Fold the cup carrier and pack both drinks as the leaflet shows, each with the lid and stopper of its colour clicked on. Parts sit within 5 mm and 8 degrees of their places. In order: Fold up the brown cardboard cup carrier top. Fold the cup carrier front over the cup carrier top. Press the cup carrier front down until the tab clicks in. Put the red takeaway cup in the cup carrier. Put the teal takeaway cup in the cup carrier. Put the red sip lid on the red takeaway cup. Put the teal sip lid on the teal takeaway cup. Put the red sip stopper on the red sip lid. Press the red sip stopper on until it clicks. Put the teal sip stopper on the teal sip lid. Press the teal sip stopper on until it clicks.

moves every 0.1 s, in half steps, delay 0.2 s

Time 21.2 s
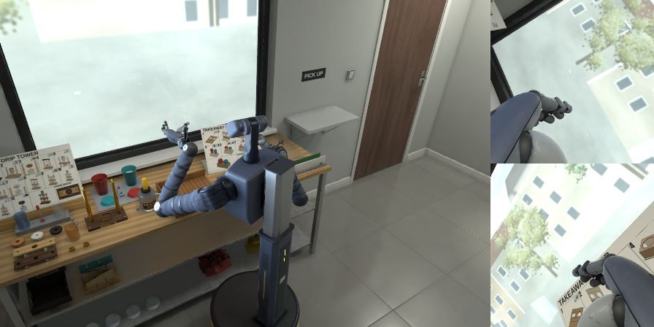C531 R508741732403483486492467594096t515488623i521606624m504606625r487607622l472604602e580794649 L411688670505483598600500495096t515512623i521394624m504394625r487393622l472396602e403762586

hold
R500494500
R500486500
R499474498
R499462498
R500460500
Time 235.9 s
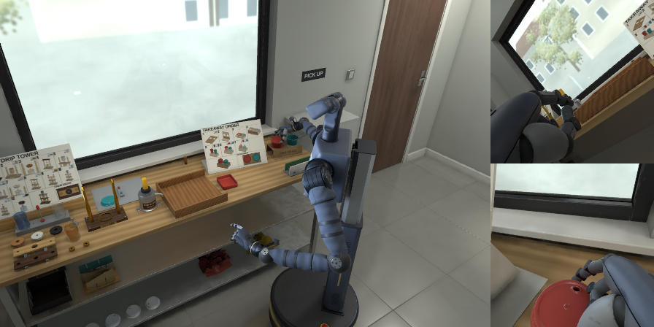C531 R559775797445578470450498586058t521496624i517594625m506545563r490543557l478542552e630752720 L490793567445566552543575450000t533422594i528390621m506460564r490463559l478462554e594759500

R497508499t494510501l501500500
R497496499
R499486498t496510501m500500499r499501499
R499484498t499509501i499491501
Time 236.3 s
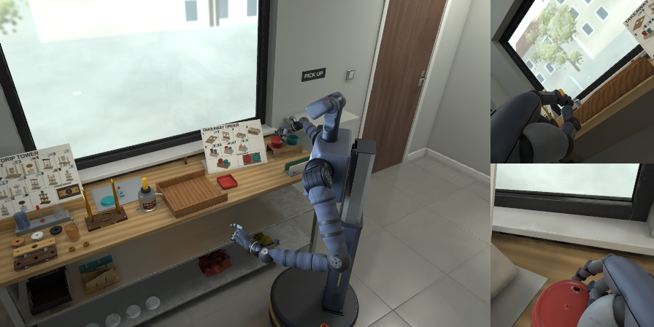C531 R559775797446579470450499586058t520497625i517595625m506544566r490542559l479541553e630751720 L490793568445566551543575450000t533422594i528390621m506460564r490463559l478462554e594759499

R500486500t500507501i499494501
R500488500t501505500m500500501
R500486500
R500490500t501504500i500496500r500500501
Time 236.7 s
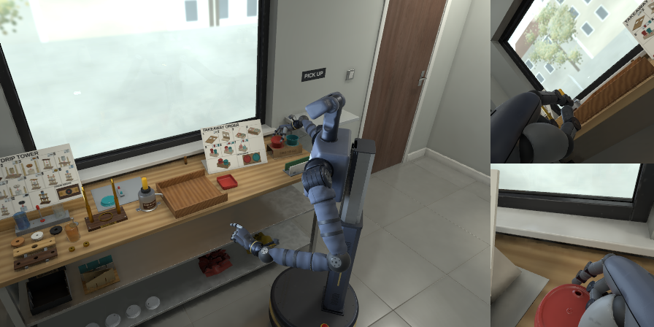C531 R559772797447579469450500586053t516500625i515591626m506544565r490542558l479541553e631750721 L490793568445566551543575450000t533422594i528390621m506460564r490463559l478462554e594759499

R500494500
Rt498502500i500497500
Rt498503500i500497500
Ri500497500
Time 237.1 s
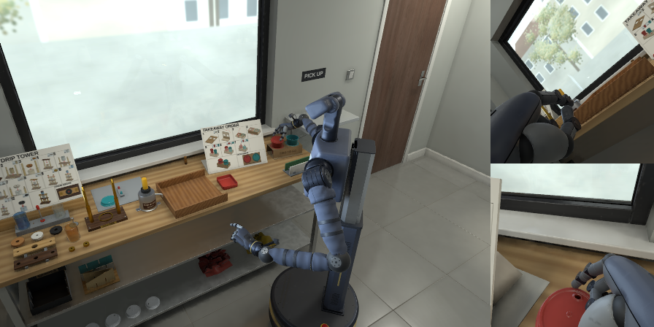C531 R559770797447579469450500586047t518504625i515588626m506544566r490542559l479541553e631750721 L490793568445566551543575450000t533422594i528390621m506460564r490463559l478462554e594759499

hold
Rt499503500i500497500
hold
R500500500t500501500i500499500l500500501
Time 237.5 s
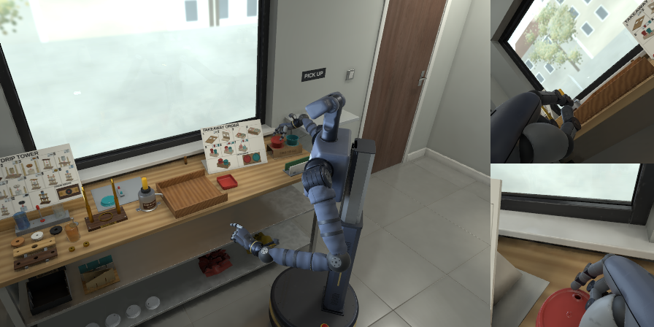C531 R559770797447579469450500586043t516507625i515585626m506544566r490542559l479541553e631750721 L490793568445566551543575450000t533422594i528390621m506460564r490463559l478462554e594759499

Rt500495500i500506500m500499503r500500502
Rt500488500i500514500m500500506r500498504l501499504
Rt500485499i500517499m500499507r500499503l500500504
Rt500488499m500500505
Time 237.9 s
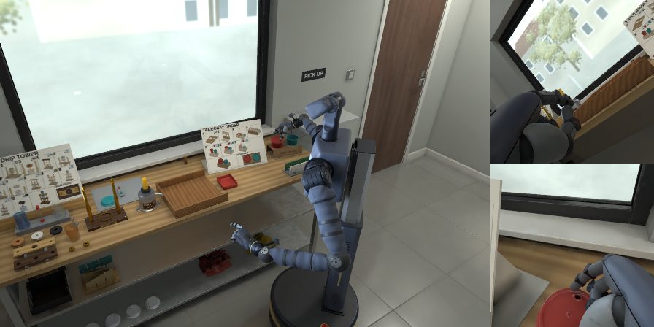C531 R559770797447579469450500586042t516508625i515585626m506544567r490542559l478541554e631750721 L490793568445566551543575450000t533422594i528390621m506460564r490463559l478462554e594759499

Rm500500503r500500502l500500502
R500498500
R500496500r500500502
R500488500r500500502l500499501
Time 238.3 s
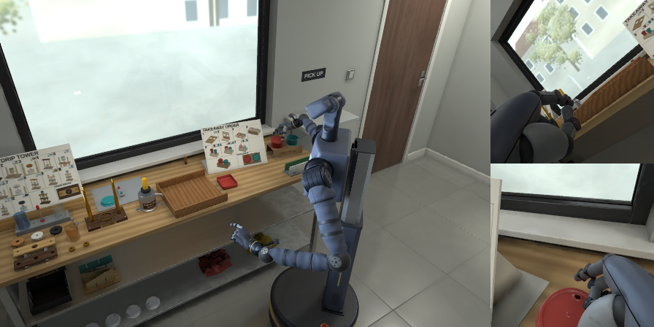C531 R559770797447579469450500586066t515492624i515601625m506544574r490541563l478540558e631750721 L490793568445566551543575450000t533422594i528390621m506460564r490463559l478462554e594759499

R505476502
R510458505i500501500l501499501
R516436509500504500500
R521420511500508500500
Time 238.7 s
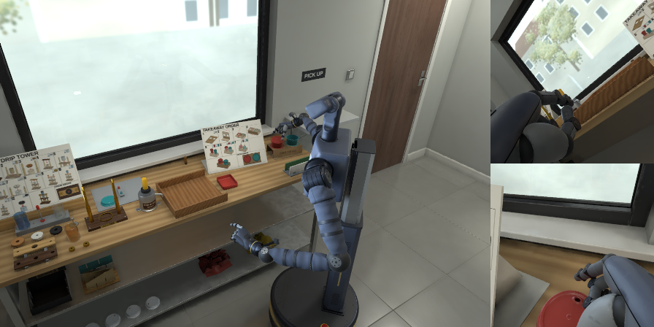C531 R559767797447579469450500586066t515491624i515601625m506544574r490541565l478539559e631749722 L490793568445566551543575450000t533422594i528390621m506460564r490463559l478462554e594759499

R526404512500512500500
R528396511500514500500
R526392512500516500500
R523400511500516500500
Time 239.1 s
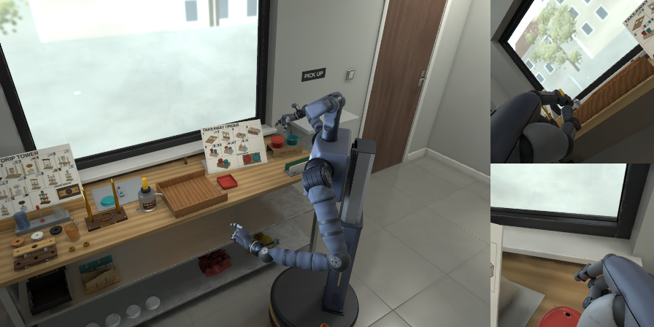C531 R564750800445579472455500589066t515491624i515601625m506544574r490541566l479539560e634743725 L490793568445566551543575450000t533422594i528390621m506460564r490463559l478462554e595759499

R520420507500512500500
R515444505500508500500
R506472504
R501492502
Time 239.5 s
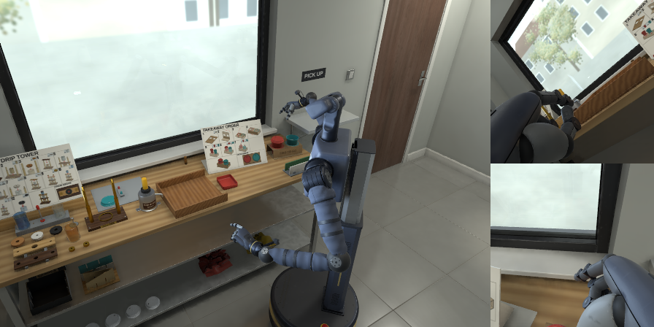C531 R569729802442579479465500594066t515491624i515601625m506544574r490541566l479539560e635736729 L490793568445566551543575450000t533422594i528390621m506460564r490463559l478462554e595759499

hold
hold
hold
hold
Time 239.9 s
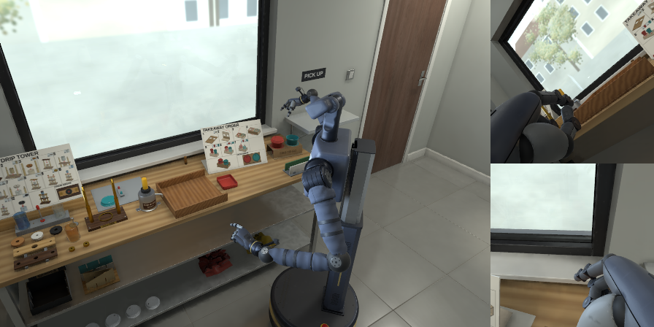C531 R570726803442579480467500594066t515491624i515601625m506544574r490541566l479539560e635734730 L490793568445566551543575450000t533422594i528390621m506460564r490463559l478462554e595759499

B502500503
B508500510
B515500518
R491502499499500498500 B521500523
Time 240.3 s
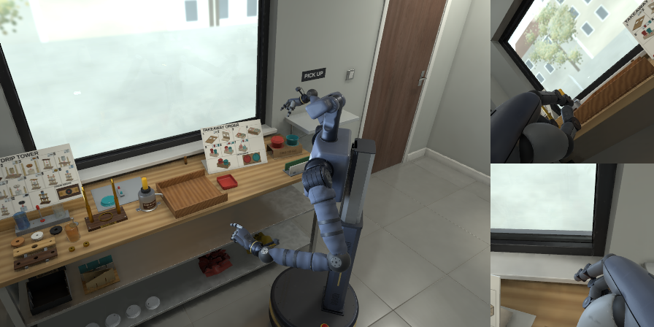C531 R569726802442579479466500594066t515491624i515601625m506544574r490541566l479539560e634734730 L490793568445566551543575450000t533422594i528390621m506460564r490463559l478462554e595759499

B527500528
R496500500 B533500535
L499500498 B539501543
B544501551
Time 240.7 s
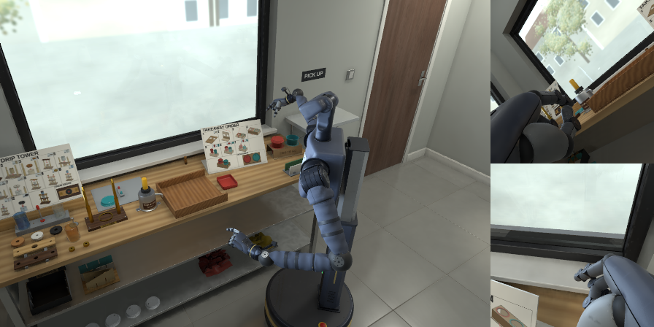C531 R541726799444579473457500590066t515491624i515601625m506544574r490541566l479539560e613734734 L485793558440566545548575454000t533422594i528390621m506460564r490463559l478462554e596759501

R493500498 B548501557
B551502563
R497498497 L501502497 B554502571
B557502574
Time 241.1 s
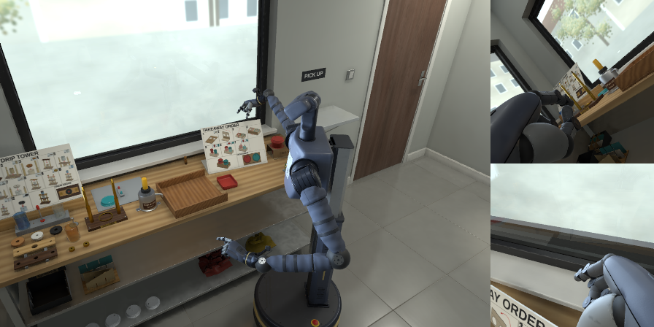C531 R490726789450579465443500582066t515491624i515601625m506544574r490541566l479539560e572734737 L476793542434566535555575463000t533422594i528390621m506460564r490463559l478462554e595759503

B558503578
B559503581
B559503581
B558503580
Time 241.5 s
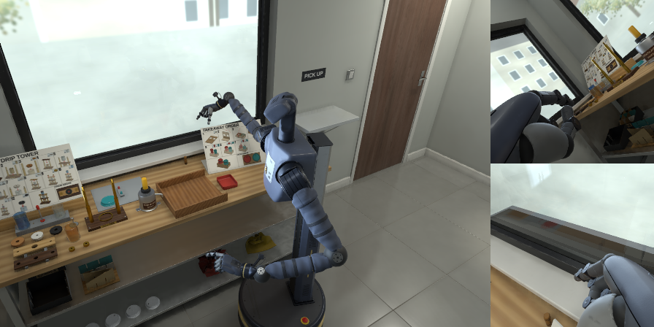C531 R426726761459579454425500567066t515491624i515601625m506544574r490541566l479539560e518734729 L469793517427566519562575477000t533422594i528390621m506460564r490463559l478462554e593759507

B557504580
B555503576
B551503570
B548503566
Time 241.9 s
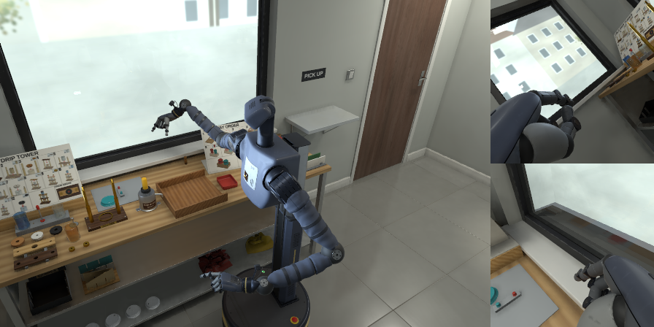C531 R367726717471579445412500547066t515491624i515601625m506544574r490541566l479539560e464734708 L468793490425566501566575492000t533422594i528390621m506460564r490463559l478462554e591759510

B544503561
R504498500 B538502552
B533502544
L501498502 B527501536
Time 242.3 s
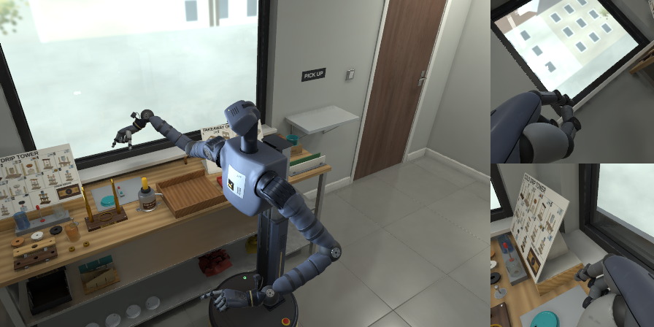C531 R327726669483579441404500528066t515491624i515601625m506544574r490541566l479539560e424734680 L472793468426566486566575506000t533422594i528390621m506460564r490463559l478462554e589759513

R504498505 L501498502 B521501528
B514501519
B507501512
R505500507 L501498502
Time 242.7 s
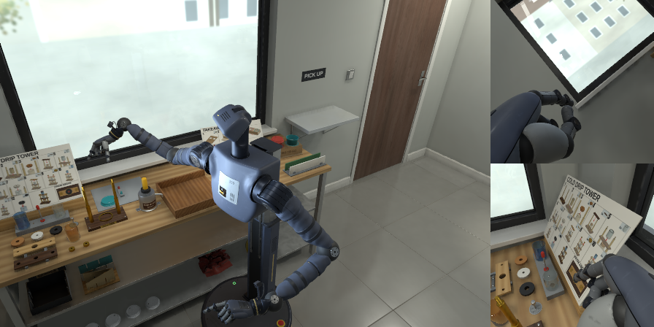C531 R310726639490579439401500517066t515491624i515601625m506544574r490541566l479539560e405734662 L476793456429566477565575513000t533422594i528390621m506460564r490463559l478462554e587759514

hold
hold
hold
hold
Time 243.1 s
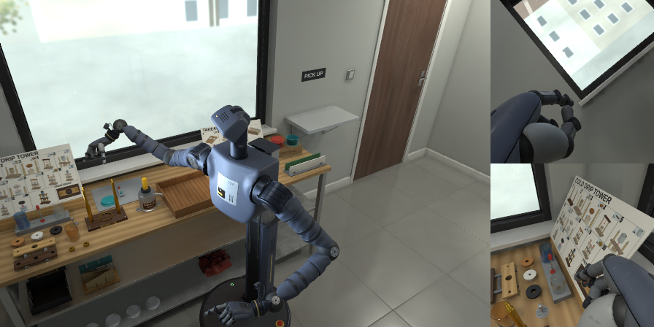C531 R308726636491579439401500515066t515491624i515601625m506544574r490541566l479539560e402734659 L477793454429566476565575514000t533422594i528390621m506460564r490463559l478462554e587759514

L500500500
R500498500
hold
hold
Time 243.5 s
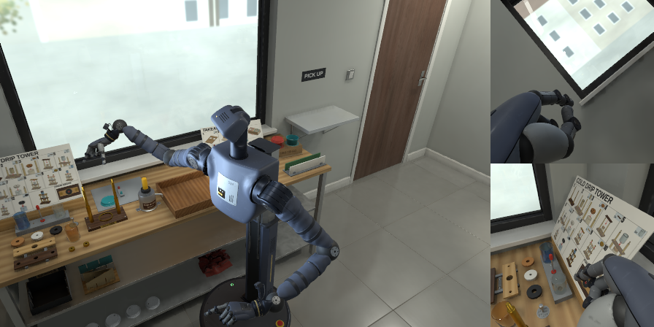C531 R308726635491579439401500515066t515491624i515601625m506544574r490541566l479539560e402734658 L477793454429566476565575515000t533422594i528390621m506460564r490463559l478462554e587759514

hold
R500514504 B500500500
R502532510500502500500
R500558517
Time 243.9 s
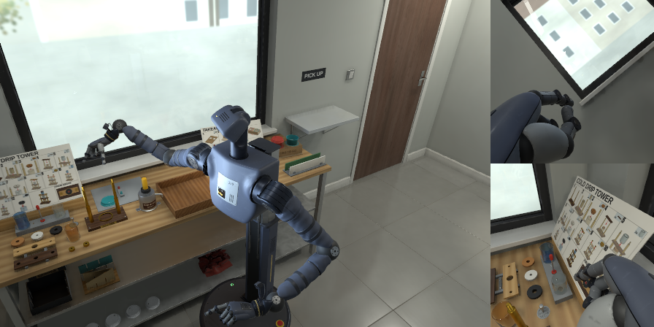C531 R308726635491579439401500515066t515491624i515601625m506544574r490541566l479539560e402734658 L477793454429566476565575515000t533422594i528390621m506460564r490463559l478462554e587759514

R500576523500504500500
R500594530500506500500
R501604532500506500500
R501606532500504500500
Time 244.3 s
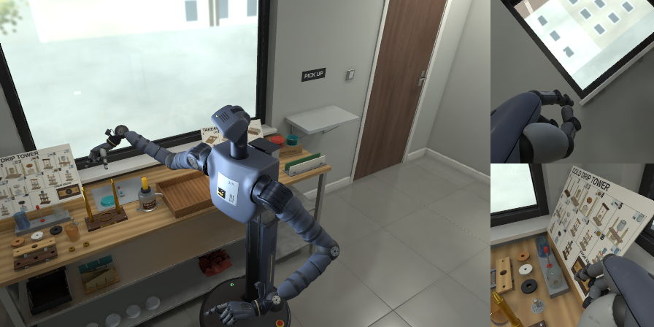C531 R308737638490579439401500516066t515491624i515601625m506544574r490541566l479539560e406740657 L477793454429566476565575515000t533422594i528390621m506460564r490463559l478462554e587759514

R500606534500504500500
R500606534501506502500
R501606532501506502500
R502600529502506499500
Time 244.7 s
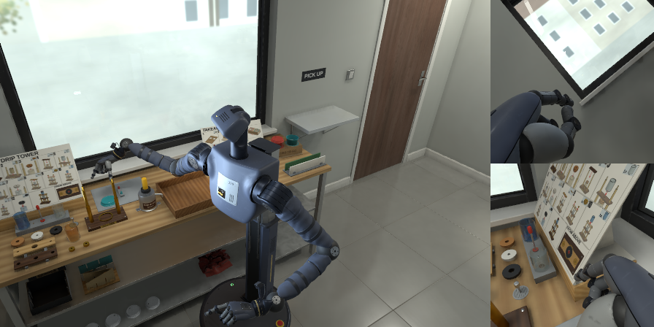C531 R308760645488579439402500520066t515491624i515601625m506544574r490541566l479539560e411749654 L477793454429566476565575515000t533422594i528390621m506460564r490463559l478462554e587759514

R502588527
R500566522500504500500
R500544513
R500520506
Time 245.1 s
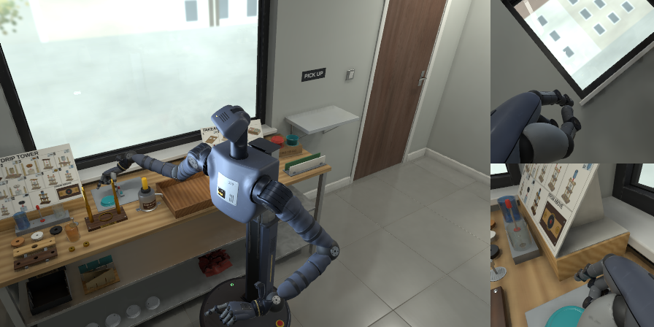C531 R308782652486579440403500523066t515491624i515601625m506544574r490541566l479539560e413754651 L477793454429566476565575515000t533422594i528390621m506460564r490463559l478462554e587759514

R501506502
hold
hold
R499514496
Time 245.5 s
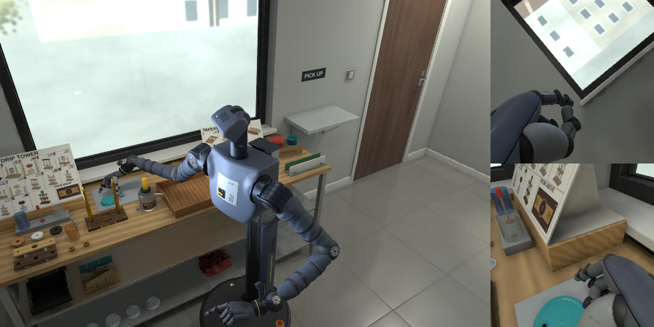C531 R308788654485579440403500524066t515491624i515601625m506544574r490541566l479539560e413754650 L477793454429566476565575515000t533422594i528390621m506460564r490463559l478462554e587759514

R499532492
R498540490
R498540490
R499528492
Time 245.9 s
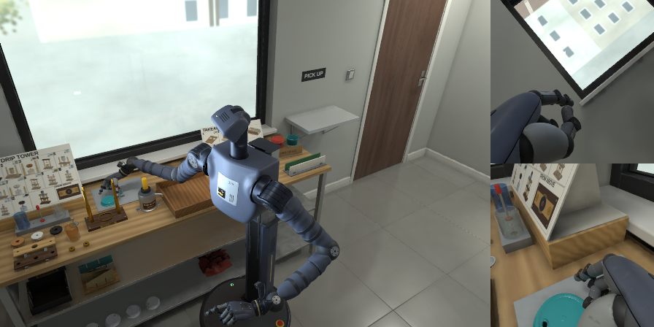C531 R308791653485579440403500524066t515491624i515601625m506544574r490541566l479539560e413755648 L477793454429566476565575515000t533422594i528390621m506460564r490463559l478462554e587759514

R500514496
R500504500
hold
hold
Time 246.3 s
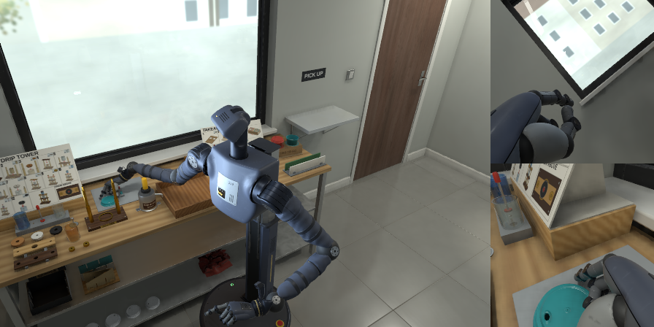C531 R308797651485579440403500524066t515491624i515601625m506544574r490541566l479539560e412756646 L477793454429566476565575515000t533422594i528390621m506460564r490463559l478462554e587759514

Rt500504500i500497500
Rt500512500i500489500
Rt500512500
Rt500504500
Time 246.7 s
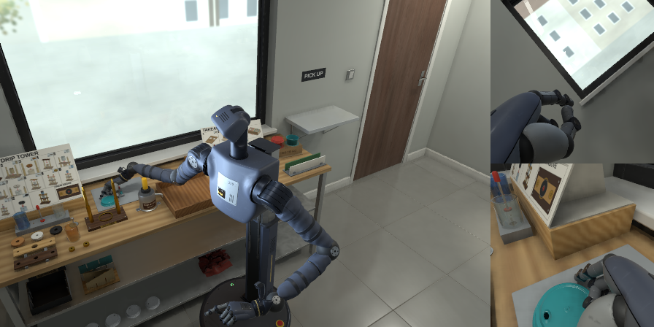C531 R308798651485579440403500524064t515492624i515600626m506544574r490541566l479539560e412757646 L477793454429566476565575515000t533422594i528390621m506460564r490463559l478462554e587759514

Ri500503500
Rt500505501i500498502m500500498r500500499l500500499
Rt500511501i500493502m500500497r500500497l500500497
Rt500514500i500488501m500500497l501500497
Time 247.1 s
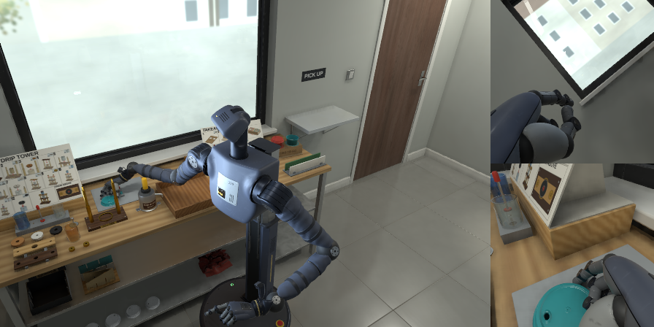C531 R308798651485579440403500524054t516499624i515593625m506544574r490541566l479539560e412757646 L477793454429566476565575515000t533422594i528390621m506460564r490463559l478462554e587759514

Rm500500497r500500497
Rm500500497r500500497l501501497
Rt500511500m500500497
Rm500500497r500500497l500500498
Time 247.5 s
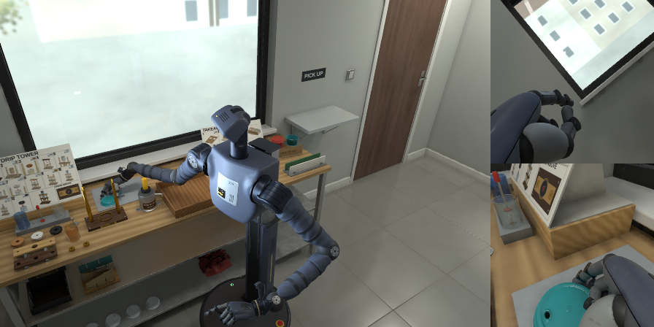C531 R308798651485579440403500524050t515503625i515593626m506544571r490541563l479539557e412757646 L477793454429566476565575515000t533422594i528390621m506460564r490463559l478462554e587759514

Rm500500497r500501497l500500498
R500498500
R501492502500502500500m500500497r500501497l500501498
R501482504500504500500
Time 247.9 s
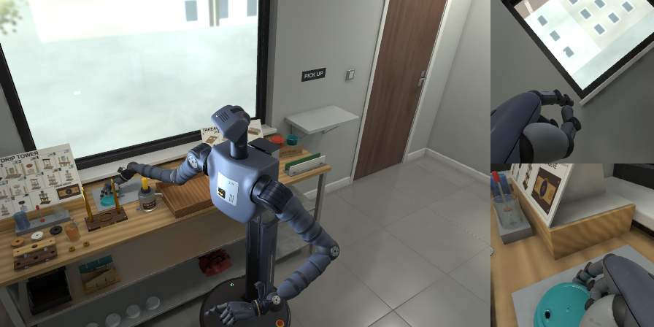C531 R308798651485579440403500524051t515503625i515594626m506544567r490541559l479539554e412757646 L477793454429566476565575515000t533422594i528390621m506460564r490463559l478462554e587759514

R504460509500510500500
R507440519500518500500m500501498r499501499l500501499e531500525
R512420527500528500500e538500528
R515408535500534500500
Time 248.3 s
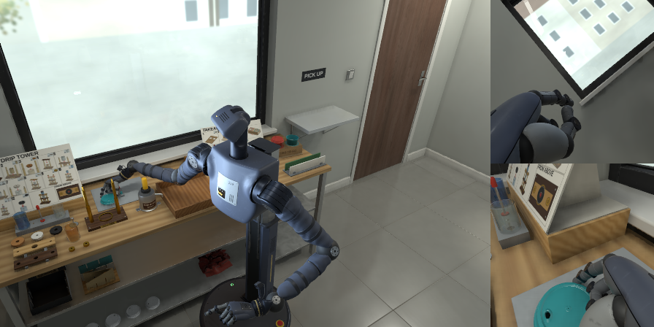C531 R308793653483579441404500528051t515503625i515593626m506544564r490541557l479540552e414757648 L477793454429566476565575515000t533422594i528390621m506460564r490463559l478462554e587759514

R516404537500536500500
R516404537500538500500
R514402537500538500500
R513402536498538501500
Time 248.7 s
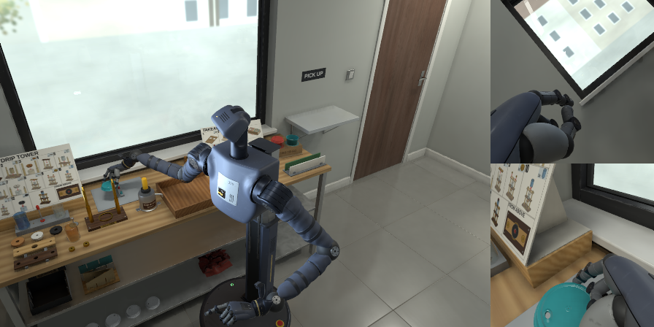C531 R310774660469579447414500550051t515503625i515593626m506545563r490542556l478541551e421757653 L477793454429566476565575515000t533422594i528390621m506460564r490463559l478462554e587759514

R513402536499538498500
R514404537499538498500
R514404537500540500500
R513404536500540500500
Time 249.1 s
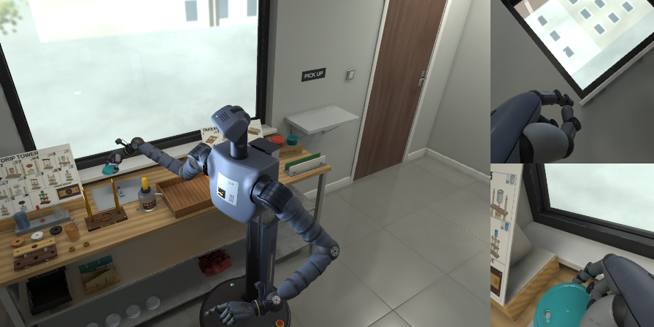C531 R313753669455579458432500573051t515503625i515593626m506545563r489542556l478541551e421754656 L477793454429566476565575515000t533422594i528390621m506460564r490463559l478462554e587759514

R511404534499538498500
R511408534499534498500
R511424528500528500500e470454516
R508444521500522500500
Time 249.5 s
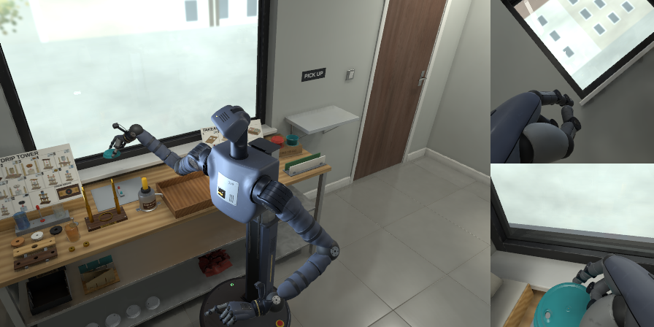C531 R316732677444579473457500590051t515503625i515593626m506545563r489542556l478541551e415747658 L477793454429566476565575515000t533422594i528390621m506460564r490463559l478462554e587759514

R504472509
R501492502501504497500
R498500501
R498500501500500500500
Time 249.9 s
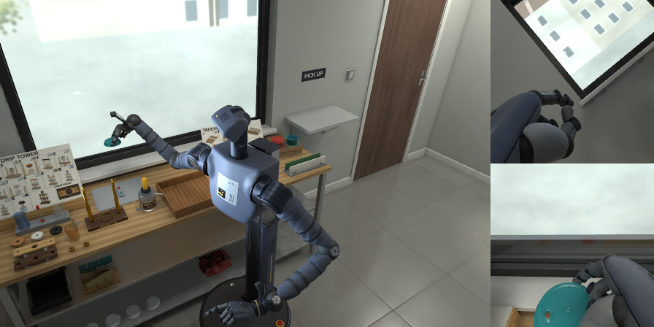C531 R318719682441578482472500596051t515503625i515593626m506545563r489542556l478541551e410740661 L477793454429566476565575515000t533422594i528390621m506460564r490463559l478462554e587759514

hold
B498500495
B495500487
B491500478
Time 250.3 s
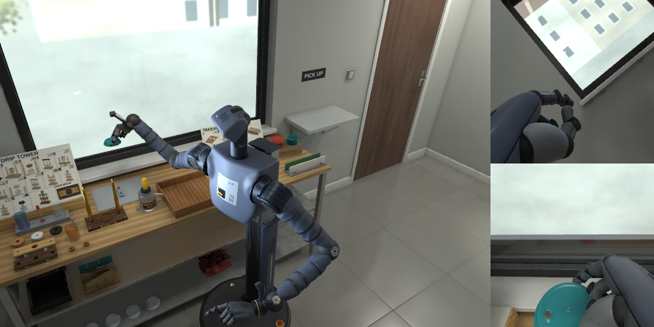C531 R317719682441579483472500596051t515503625i515593626m506545563r489542556l478541551e409739661 L477793454429566476565575515000t533422594i528390621m506460564r490463559l478462554e587759514

R504500505 B488500470
L501498502 B485501462
R503500503 B482501454
L498500501 B478501447
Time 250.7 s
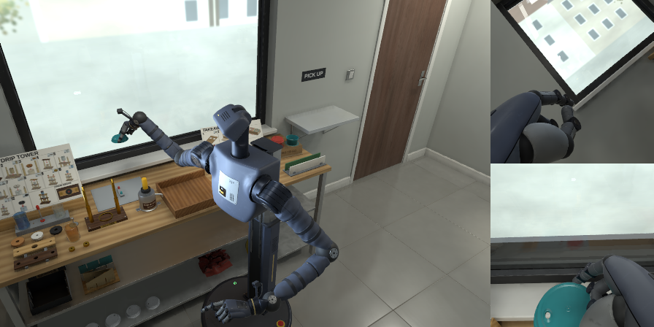C531 R327719696440579486478500598051t515503625i515593626m506545563r489542556l478541551e417739669 L472793458428566480565575511000t533422594i528390621m506460564r490463559l478462554e586759512

B476501441
R505498502 B474502435
B472502430
B470502427
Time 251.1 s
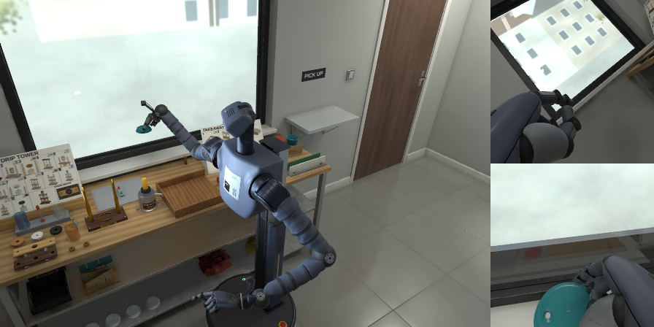C531 R355719729439579496494500600051t515503625i515593626m506545563r489542556l478541551e441739687 L461793471425566492566575500000t533422594i528390621m506460564r490463559l478462554e581759505

B469502424
R503498501 B468502420
B468502419
L500500500 B468503419
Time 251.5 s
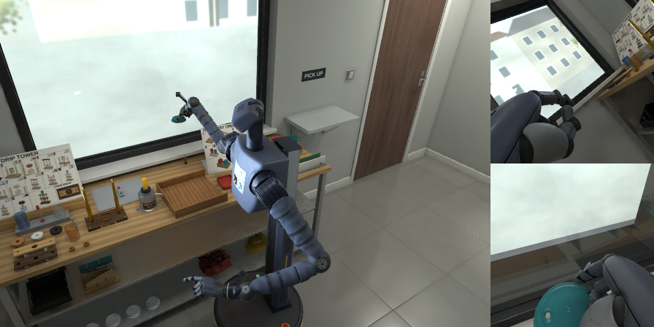C531 R404719766439579510516500599051t515503625i515593626m506545563r489542556l478541551e477739706 L449793491426566509565575485000t533422594i528390621m506460564r490463559l478462554e574759498

L500500500 B468503419
B469503423
B470502427
B472502431
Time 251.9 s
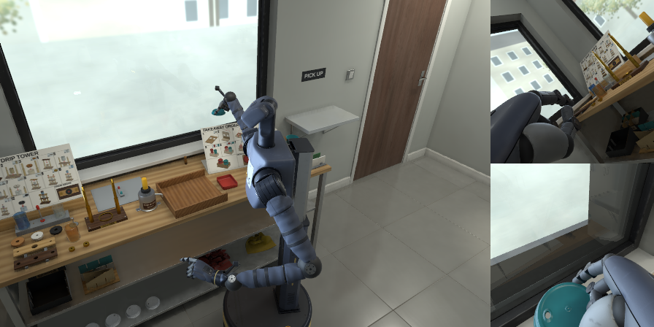C531 R466719794444579525540500592051t515503625i515593626m506545563r489542556l478541551e522739718 L440793517430566527559575470000t533422594i528390621m506460564r490463559l478462554e563759491

R497500497 B474502434
L499500498 B476502439
B478502446
R497498499 B481501454
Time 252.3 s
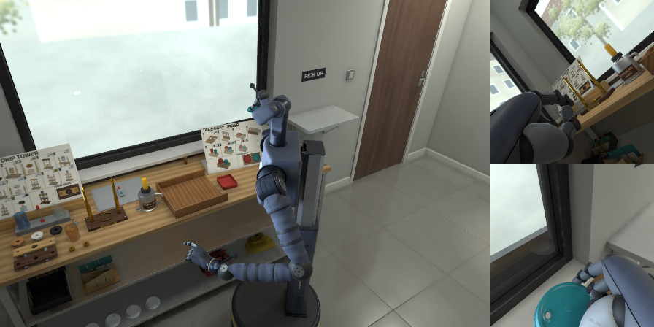C531 R524719805450579536559500581051t515503625i515593626m506545563r489542556l478541551e562739718 L439793539437566541551575458000t533422594i528390621m506460564r490463559l478462554e554759488

B485501462
B488501469
R494500500 L497502499 B491501475
B495501485
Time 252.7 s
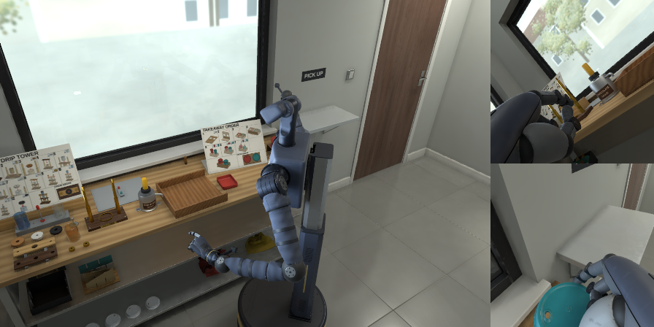C531 R563719804456579543570500572051t515503625i515593626m506545563r489542556l478541551e588739714 L442793554444566550544575451000t533422594i528390621m506460564r490463559l478462554e547759487

R496500500 L501500497
hold
hold
hold
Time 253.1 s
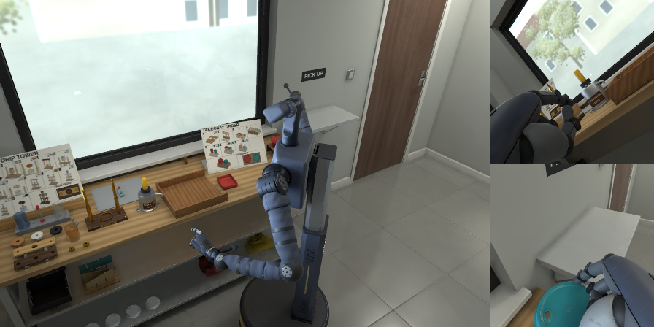C531 R575719803458579545573500568051t515503625i515593626m506545563r489542556l478541551e596739711 L443793558446566553542575449000t533422594i528390621m506460564r490463559l478462554e545759487

L500500500
hold
hold
hold
